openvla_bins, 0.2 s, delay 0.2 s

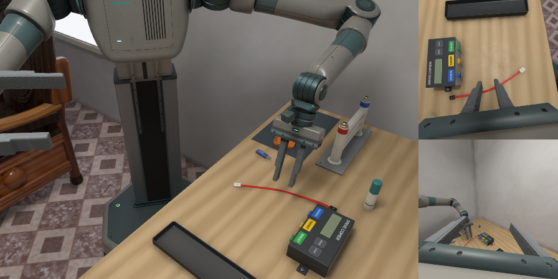R -234 -46 514, 98 -4 18, 15 69 -70, 128. L 208 110 972, -17 92 35, -83 -33 45, 34. Camera 728, 0 -81 -59

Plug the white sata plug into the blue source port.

128 128 128 128 128 128 255 116 127 133 133 155 140 69
